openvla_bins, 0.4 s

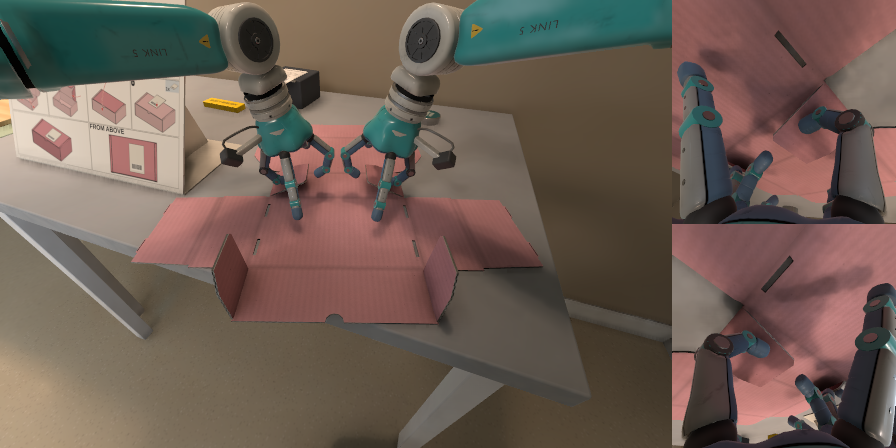R 58 -76 471, -28 63 72, -96 -20 -20, 41, tips 0 -28 112, 96 0 109, 0 27 111, -96 0 109. L -55 -77 473, 26 64 72, -97 18 19, 42, tips 0 28 112, 94 0 111, 0 -27 111, -94 0 111. Base. Head 2 44. Camera 1098, 0 -72 -69

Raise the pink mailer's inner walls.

173 100 89 127 128 128 83 128 129 128 128 128 128 128 128 128 128 128 128 83 100 90 126 128 128 82 128 127 128 128 128 128 128 128 128 128 128 128 128 128 128 128 128
